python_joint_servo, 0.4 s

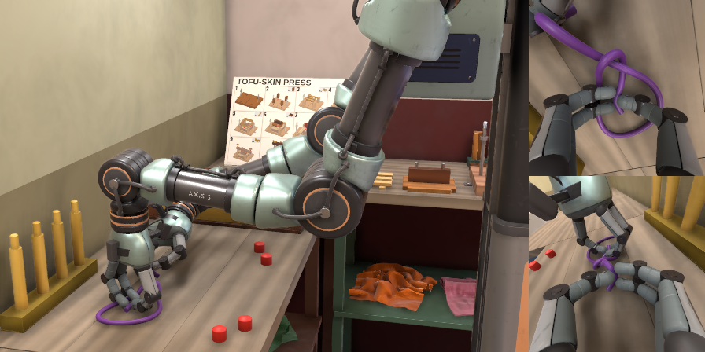R joints 23 -10 46 64 -74 -4, 519 75 829, 4 94 -34, 97 -12 -20, 0, tips 0 -11 129, 12 5 131, -12 5 131. L joints 14 -9 84 -4 -94 -26, 505 162 800, 5 -7 -100, -89 45 -8, 1, tips 0 9 129, 12 -9 131, -12 -10 130. Torso joints 774. Base. Camera 71 1040 1278, 23 -94 -26, -97 -23 0
right.servo_j([0.409, -0.168, 0.806, 1.122, -1.299, -0.065])
right.gripper.move(0.000)
right.move_thumb(0.000, -0.011, 0.129)
right.move_index(0.012, 0.005, 0.131)
right.move_middle(-0.012, 0.005, 0.131)
left.servo_j([0.240, -0.151, 1.458, -0.075, -1.643, -0.448])
left.gripper.move(0.001)
left.move_thumb(0.000, 0.009, 0.129)
left.move_index(0.012, -0.009, 0.131)
left.move_middle(-0.012, -0.010, 0.130)
torso.move(0.774)
base.move(0.000, 0.000, 0.000)

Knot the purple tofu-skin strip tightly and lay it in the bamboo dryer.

right.servo_j([0.406, -0.168, 0.813, 1.121, -1.302, -0.061])
right.move_thumb(0.000, -0.004, 0.125)
right.move_index(0.012, -0.002, 0.127)
right.move_middle(-0.012, -0.001, 0.127)
left.servo_j([0.239, -0.149, 1.466, -0.074, -1.667, -0.413])
left.gripper.move(0.000)
left.move_thumb(0.000, 0.003, 0.125)
left.move_index(0.012, -0.003, 0.127)
left.move_middle(-0.012, -0.003, 0.127)
